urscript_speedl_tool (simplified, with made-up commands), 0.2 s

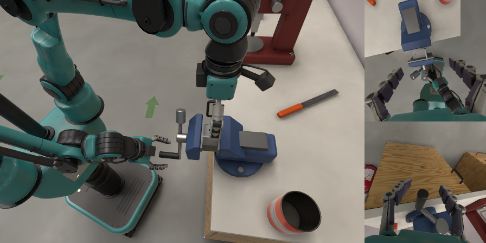R -103 678 291, 46 85 26, 12 -34 93, 79. L 60 401 272, 0 100 0, -13 0 -99, 116. Camera 687, -5 84 54, 100 5 0

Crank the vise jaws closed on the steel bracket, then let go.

right: speedl(in_tool([0.000, -0.002, -0.171, 0.00, 0.01, 0.00]), a=5)
right: rq_move(46)
left: speedl(in_tool([0.000, 0.000, 0.000, 0.00, 0.00, 0.00]), a=5)
left: rq_move(0)
